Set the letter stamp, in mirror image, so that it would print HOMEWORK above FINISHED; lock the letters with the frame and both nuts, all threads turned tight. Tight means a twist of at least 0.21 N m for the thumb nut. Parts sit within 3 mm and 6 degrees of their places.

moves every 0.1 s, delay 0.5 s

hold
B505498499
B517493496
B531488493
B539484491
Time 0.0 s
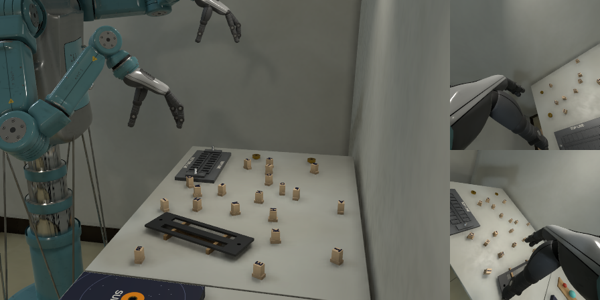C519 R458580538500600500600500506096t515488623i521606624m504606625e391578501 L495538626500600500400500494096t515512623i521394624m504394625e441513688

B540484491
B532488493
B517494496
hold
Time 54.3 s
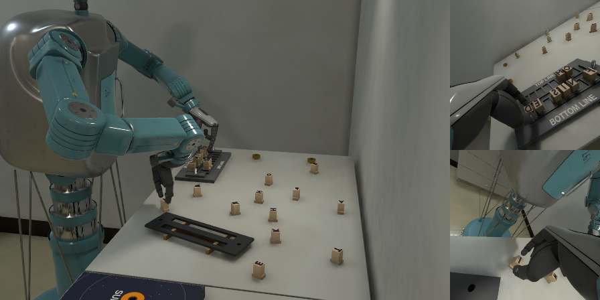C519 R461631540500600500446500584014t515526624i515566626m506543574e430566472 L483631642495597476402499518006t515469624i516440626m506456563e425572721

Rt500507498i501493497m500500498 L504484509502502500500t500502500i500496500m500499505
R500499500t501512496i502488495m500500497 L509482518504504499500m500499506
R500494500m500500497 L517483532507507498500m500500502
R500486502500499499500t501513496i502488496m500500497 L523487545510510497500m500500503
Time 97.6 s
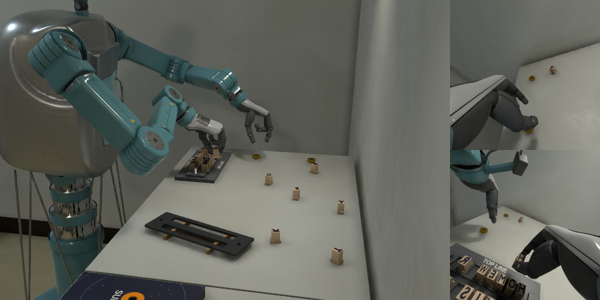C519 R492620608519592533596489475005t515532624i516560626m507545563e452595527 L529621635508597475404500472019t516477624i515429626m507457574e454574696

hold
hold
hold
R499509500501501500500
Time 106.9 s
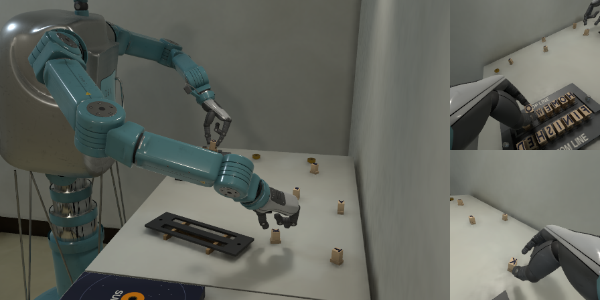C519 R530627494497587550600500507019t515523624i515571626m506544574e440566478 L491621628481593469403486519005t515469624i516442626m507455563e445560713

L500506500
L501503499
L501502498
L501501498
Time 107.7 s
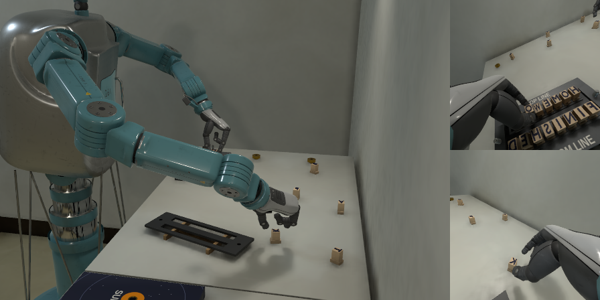C519 R530627494497587550600500507019t515523624i515571626m506544574e440566478 L491629628485594468402488513005t515469624i516442626m507455563e444566712

L497506507488500494500
L498504504491500496500
hold
hold
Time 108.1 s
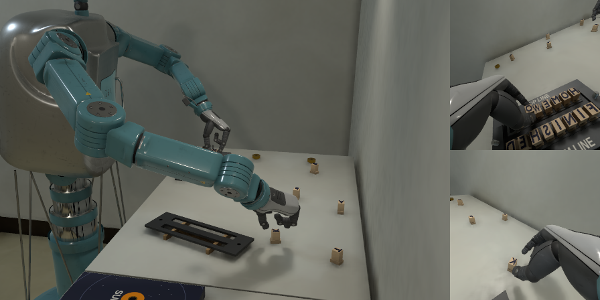C519 R530627494497587550600500507019t515523624i515571626m506544574e440566478 L492630627487592464401492513005t515469624i516442626m507455563e443566712

R501513507t500502500i500497500 Lt502489497i502511496
R502523513t500505500i500494500 L499500500t501496499i501504499
R502520511 L500500500t500501500i500499500
R501509505501500500500t500504500i500494500
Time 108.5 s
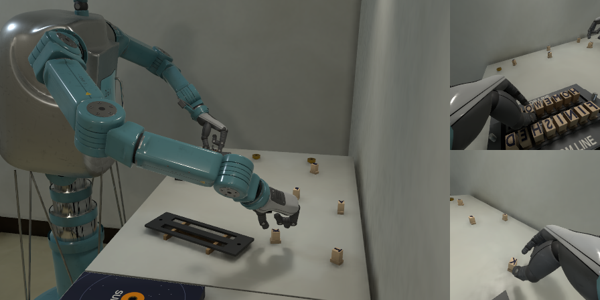C519 R530627494497587550600500507019t515523624i515571626m506544574e440566478 L491631629494587451401501514005t515469624i516442626m507455562e435569717

Rt500504500i500494500 L501499500t500502500i499499500
Rt500504500i500494500 L502498500t500502500i499498500
Rt500504500i501494500 L502494499t500505500i499494499m500500501
Rt500504500i501493500 L502489499501501500500t500509500i499489499m500501505
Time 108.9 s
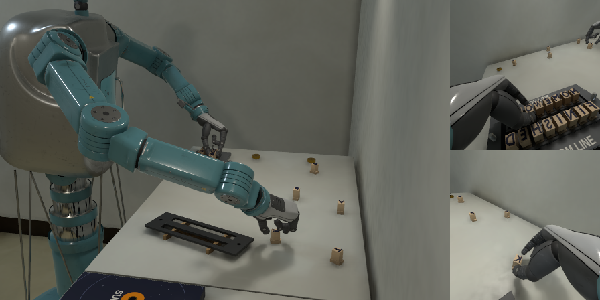C519 R531633497497587550600500507015t515526624i515568626m506544574e441569480 L491631629494587451401501514006t515470624i516441626m507455562e434569717

Rt500503499i501494498m500500499 L508484501503504499500t500506500i500491499m500503506
R500499500t501509497i501490496m500500497 L516481501506510499500t500502500m499501507e518476498
R500492500t501514495i502487494 L529476502511519497500m499500506e531463491
R500484502i502489496m500500497 L541472503514527495500m500499505e539454483
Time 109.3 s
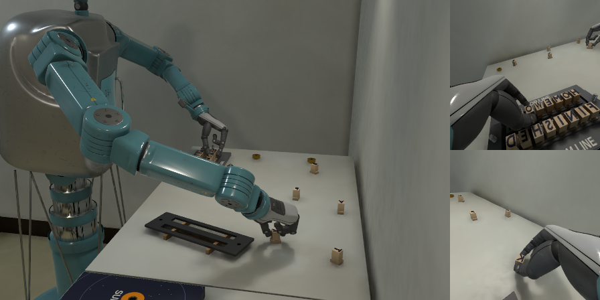C519 R531634498497586551600500507008t515530624i515561626m506544574e442570481 L491630629494587451401501514010t515472624i515439626m507455562e435569717

R497476511499500500500t501514496i502488496m500500497 L545477504516530493500m500500502e538459476
R495471521499501501500i502487496m500500497 L545486504515530491500m500500502e532474473
R491475536498502501500m500500497 L544494504514530489500e526491471
R487485551498502502500 L543498505513530488500m500499502e522503471
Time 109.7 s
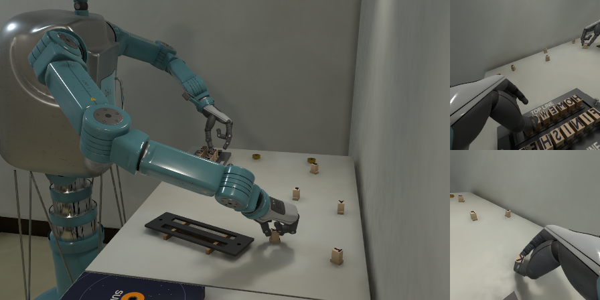C519 R531633498497586550600500507006t515530624i516559625m506544573e442570481 L496624630490590458403501525020t515478624i515429625m506457569e439563717

R484492560498503502500m500500497 L535499504510525489500
R484497563498503502500 L523500502506518492500
R484499563498503501500 L512500501503510495500
R484500564498504502500m500500497 L505500501
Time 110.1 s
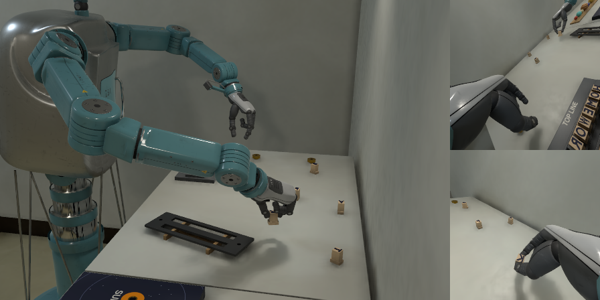C519 R529623504497587549600501505005t515531624i516559626m506544569e438564476 L515616632488598484422501563019t515478624i515429625m506457573e454548708

R484500563498504502500e518512515
R485499562498504502500e521514520
R485499562498504502500t502513496m500501498e524518526
R485500562498503502500e526520532
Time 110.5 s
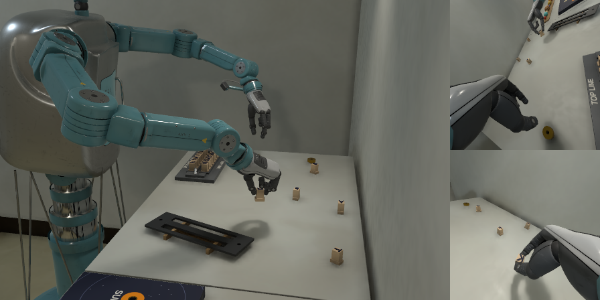C519 R522620529496589545600503502005t515531624i516559626m506544566e437559473 L528615634499600499447500585020t515478624i515429625m506456574e462550698

R485500562498503502500e528520538
R485499562498504502500e528518544
R485500562497504502500e527516549
R484500563497503502500e525514554
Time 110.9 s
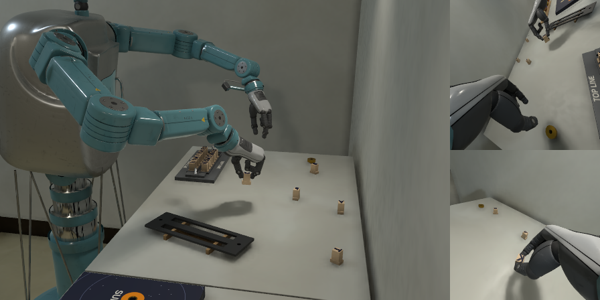C519 R515620556497590543600506496006t515531624i516559626m506544564e444564480 L529615635500600499448500585020t515478624i515429625m506456574e462550697

R484500563498503502500e522512558
R485500562498504502500e517510561
R485500562497504502500e513507564
R484500562498503502500e508504566
